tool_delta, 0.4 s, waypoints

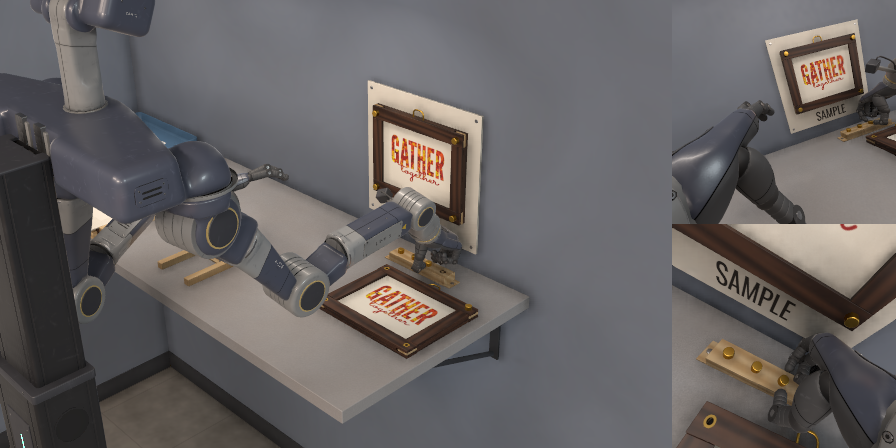R 170 1028 1776, -14 98 15, 73 0 68, 14, tips 17 26 106, 17 68 108, 6 44 74, -10 40 66, -21 39 59. L -176 931 1869, 71 70 0, -59 59 -54, 96, tips 15 36 106, 21 -129 107, 4 -130 108, -12 -131 104, -31 -125 83. Base. Camera 1964, -1 46 89, 100 3 0

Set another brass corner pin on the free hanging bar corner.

R500500501500500500494t500503500i501495500m500500500r500500500l500500500 L500500500t500501499i500500500m500500500l500501501 B500500500
